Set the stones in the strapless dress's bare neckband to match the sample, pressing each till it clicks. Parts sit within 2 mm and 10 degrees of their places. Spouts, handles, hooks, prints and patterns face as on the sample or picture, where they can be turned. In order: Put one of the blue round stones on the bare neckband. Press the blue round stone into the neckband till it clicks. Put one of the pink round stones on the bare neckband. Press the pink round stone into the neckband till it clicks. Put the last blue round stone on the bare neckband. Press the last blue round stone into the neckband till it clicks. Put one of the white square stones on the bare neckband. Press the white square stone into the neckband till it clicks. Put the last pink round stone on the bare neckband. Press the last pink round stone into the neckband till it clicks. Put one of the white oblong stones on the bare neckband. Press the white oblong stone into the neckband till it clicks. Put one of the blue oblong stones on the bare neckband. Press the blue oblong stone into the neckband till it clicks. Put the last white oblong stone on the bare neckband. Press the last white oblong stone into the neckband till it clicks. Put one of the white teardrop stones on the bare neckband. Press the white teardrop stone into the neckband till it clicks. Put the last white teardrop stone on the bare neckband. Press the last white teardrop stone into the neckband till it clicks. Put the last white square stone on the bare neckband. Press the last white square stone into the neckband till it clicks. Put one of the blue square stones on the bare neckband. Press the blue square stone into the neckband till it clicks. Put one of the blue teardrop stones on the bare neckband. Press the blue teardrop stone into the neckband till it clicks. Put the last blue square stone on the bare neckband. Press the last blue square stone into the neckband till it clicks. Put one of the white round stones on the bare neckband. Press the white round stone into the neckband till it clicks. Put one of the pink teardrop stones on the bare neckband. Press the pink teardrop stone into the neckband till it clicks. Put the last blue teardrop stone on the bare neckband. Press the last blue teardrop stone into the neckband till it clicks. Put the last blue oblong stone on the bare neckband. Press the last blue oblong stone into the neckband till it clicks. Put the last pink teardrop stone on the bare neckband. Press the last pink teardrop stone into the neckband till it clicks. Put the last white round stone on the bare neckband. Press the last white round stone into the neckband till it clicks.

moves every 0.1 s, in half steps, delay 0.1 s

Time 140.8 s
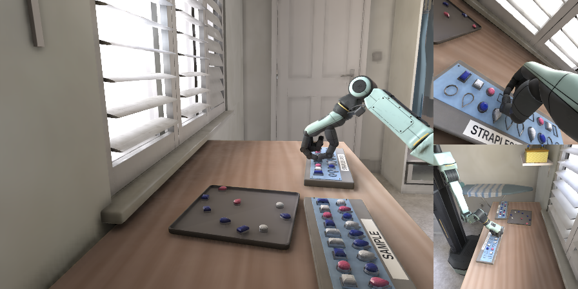C513 R581576504500600500406500533000t522547628i525563630m508552583r487549573e655561438

hold
R491488495500506500500t500500499i500500499
R482480489498510501500t500495500i499507500m500500503r500499503
R469482481496514502500t500489501i498513501r500499506
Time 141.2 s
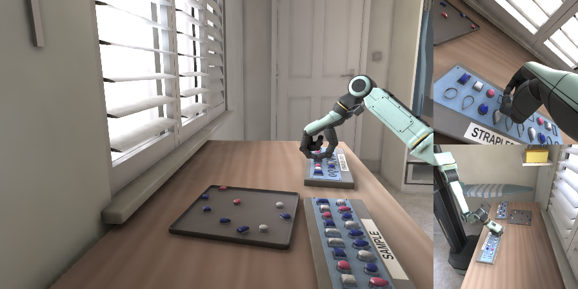C513 R579574502500600499407500537000t522546628i525564630m508552583r487549574e654561438

R458490475496520502500t500488502i498515501r500499506
R444496468495528502500t500492500i499510500m499500503
R436500461493532503500t500496500m499500504
R432500456494534505500t500499500i500501500
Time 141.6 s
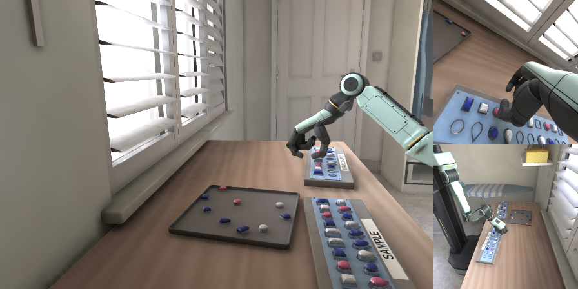C513 R567573495498600495416501554011t522535628i523579630m508552588r487548580e649561435

R430500457495534504500i500499500m500500502
R433500458496534506500i500499500
R433500458494534507500
R430500457494534507500
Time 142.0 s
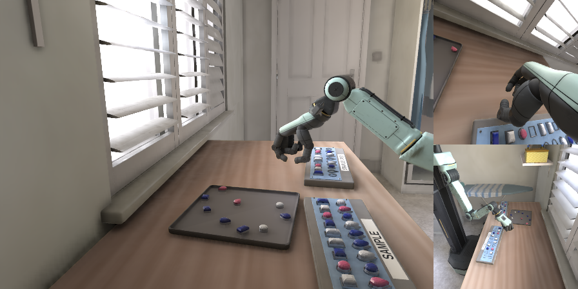C513 R554573487493599493431500572012t522534629i523578631m508552589r487548580e645560432

R432500456496534506500
R433500458497536508500
R433498458497536508500
R432498456497534508500
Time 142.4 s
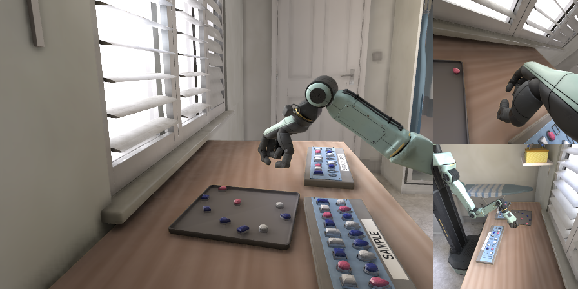C513 R538573477486599492453500588012t522534629i523578631m508552589r487548580e636558429

R432500456497534508500
R432500456497534508500
R432500456497534508500
R434500455499534507500
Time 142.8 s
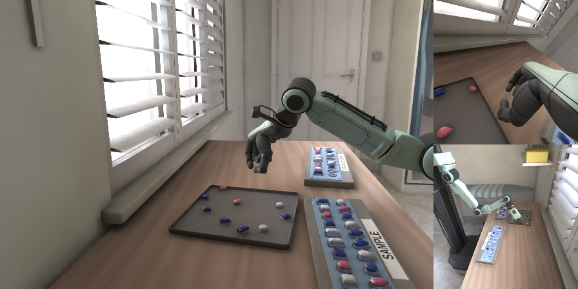C513 R523573468478598495478500597012t522534629i523578631m508552589r487548580e625553425

R434500455500534509500
R432504456500534509500
R432508456501534508500
R437510458501532506500
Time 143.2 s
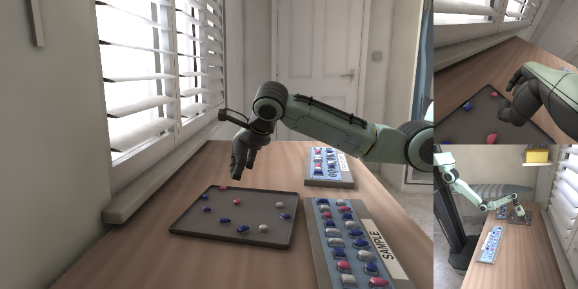C513 R507573458472596501504500600012t522534629i523578631m508552589r487548580e611545420

R443512462501528506500
R450516468501524506500
R456520471501522506500
R469526479500516504500
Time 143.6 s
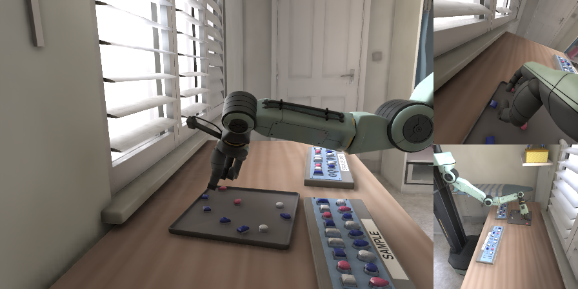C513 R495577450469595508525500597012t522534629i523578631m508552589r487548580e597532414

R480530485499510503500
R492522493
R497508499501502502500
hold
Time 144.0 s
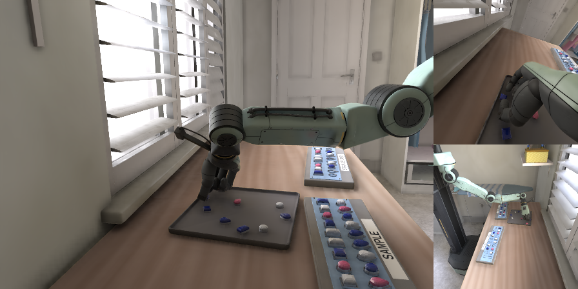C513 R491582448468594511532500595012t522534629i523578631m508552589r487548580e590524412

hold
R497506503500508500500
R495510504499518498500t500504500i500496500
R495508504499516498500t500505500i500495500
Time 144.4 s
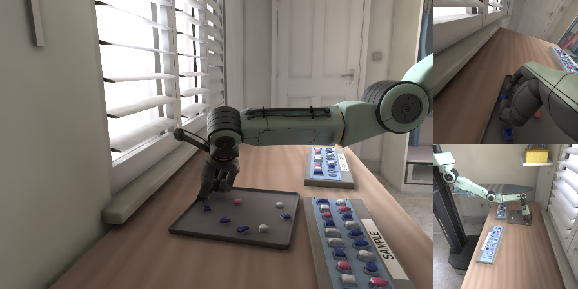C513 R491583449469594513538500592011t522535629i523578631m508552589r487548580e586518412

R499506503
Ri500495500
R500500500t500496500i501495500
Ri501495500
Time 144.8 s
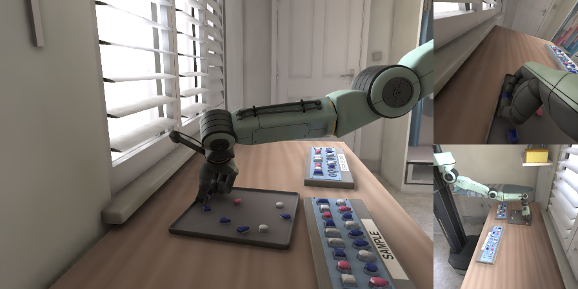C513 R491584449469594514541500591004t522539629i524572631m508552589r487548580e583514412

Ri501495500
Ri500495500
Ri500495500
Rt500501499i500499499
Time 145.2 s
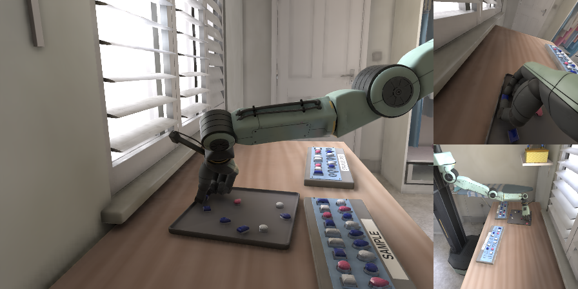C513 R490584449469594514541500591006t522534629i525567631m508552589r487548580e583514412

Rt500504498i500499498m500500498r500500498
R502496499m500500496r500500496
R502490499t500503499i500497498
R500484500m500500496r500500496
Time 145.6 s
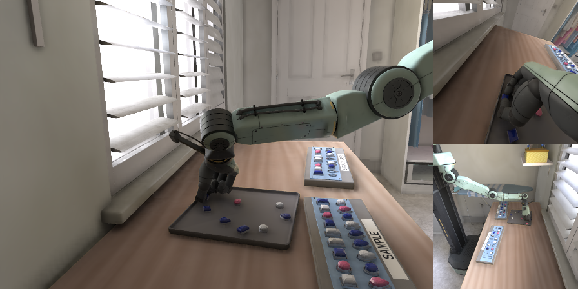C513 R491583449469594514541500591004t522537628i524568631m508552586r487548576e584515412

R500482500m500500496r500501497
R504478505500498500500
R512472512500494500500
R522472519500490500500i501496498m500500498r500501498
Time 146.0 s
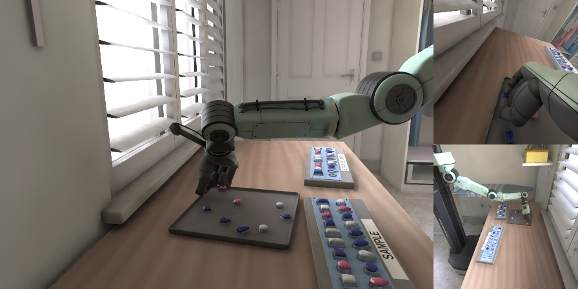C513 R492578450469594513539500592004t522537629i524568631m508552582r487549573e587520413

R530478524500486500500
R534484526500484500500
R536488532501484502500
R543492538501480502500
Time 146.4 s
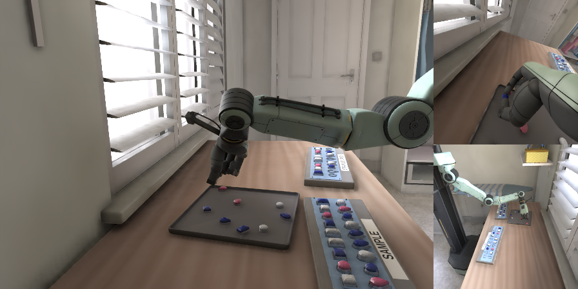C513 R499574456467594509528500596004t522537629i525568631m508552581r487550572e598534416

R549494541500476500500
R556496547500474500500
R561498553500470500500
R568502557500468500500
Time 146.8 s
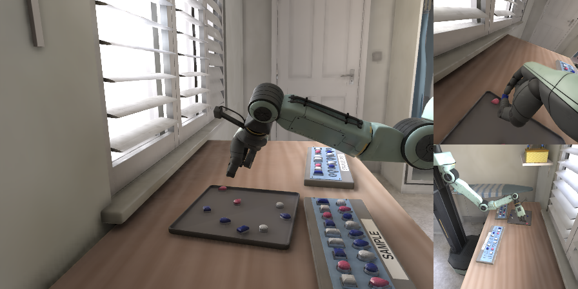C513 R511573466466594502508501600004t522537629i525568631m508552581r487550572e613546422

R574500561500466500500
R574500563502464499500
R575500565502464499500
R577502564500464500500
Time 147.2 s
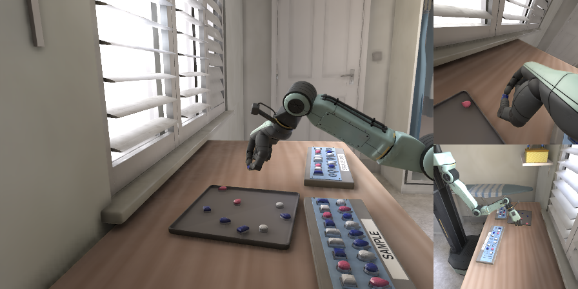C513 R527573479467594493481500598004t522537629i525568631m508552581r487550572e630555428

R577502564500462500500
R575500565500462500500
R575500565500464500500
R574500563500464500500
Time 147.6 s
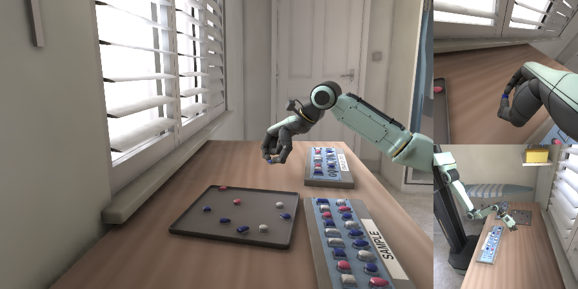C513 R544573493470594484453500589004t522537629i525568631m508552581r487550572e643559433

R574500563500464500500
R574500563500464500500
R573500564500464500500
R573500566500464500500
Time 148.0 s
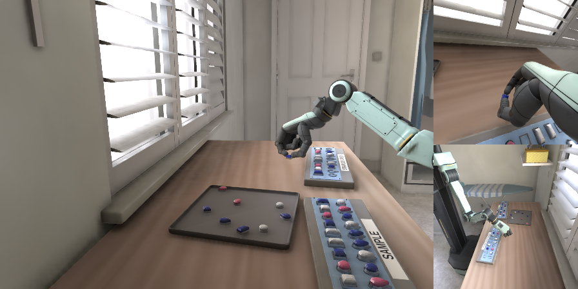C513 R559573505474594477433500575004t522537629i525568631m508552581r487550572e648559439

R575500565499464498500
R574500563499464498500
R571500560500464500500
R565500556500466500500
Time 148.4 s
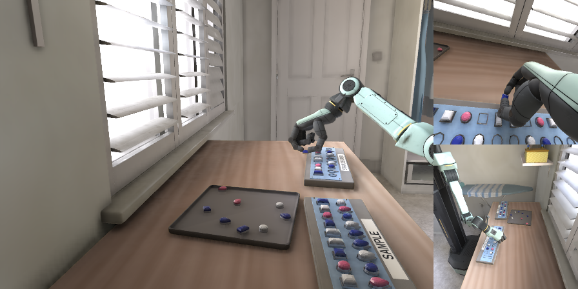C513 R576573519482594471415500553004t522537629i525568631m508552581r487550572e651556452

R554504548499472498500
R542508536499478498500
R528516523502486499500
R515518513502492499500
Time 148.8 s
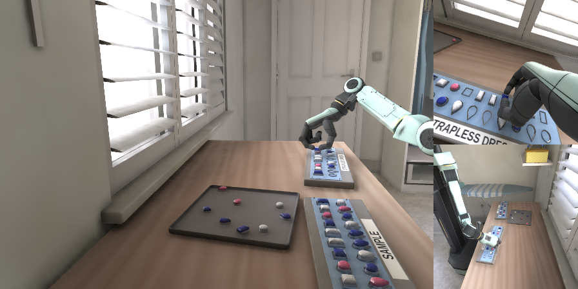C513 R587574528488594468407500536004t522537629i525568631m508552581r487550572e653550464

R507512506
hold
hold
hold
R499508498500504500500t499501500i500497499
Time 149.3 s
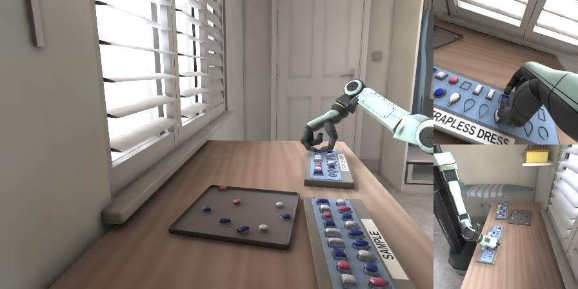C513 R589576529489594468406500533004t522537629i525568631m508552581r487550572e653549465

R499516498500508500500t500501500i500499500
Rt500499500i500501500
R500500500
R500492500t500498500i500502500
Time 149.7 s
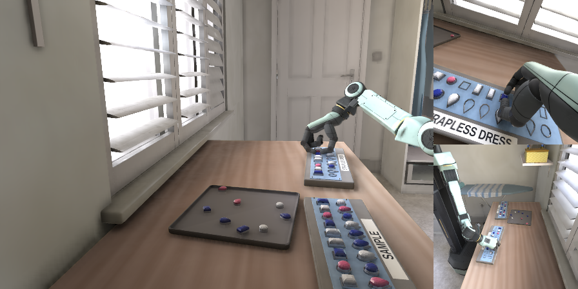C513 R588578529488594468407500537004t522537629i525568631m508552581r487550572e654550463

R502484499t500497500i500502500
Rt500499500i499504500m500500503r500499502
Rt500501500i499505499m500500506r500499505
R500498500t500502500m500500507r500499506
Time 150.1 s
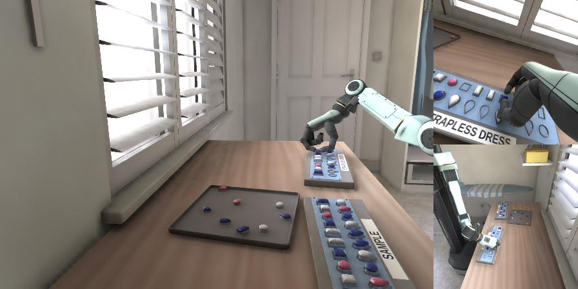C513 R589576529488594468407500537007t522535629i524571631m508552581r487550572e654550464

Rt500503500i500502500m500500503r500499505
Rm500500503r500500503
Rt500502500r500500502
R498500501505500498500t500503500i500497500m500500502
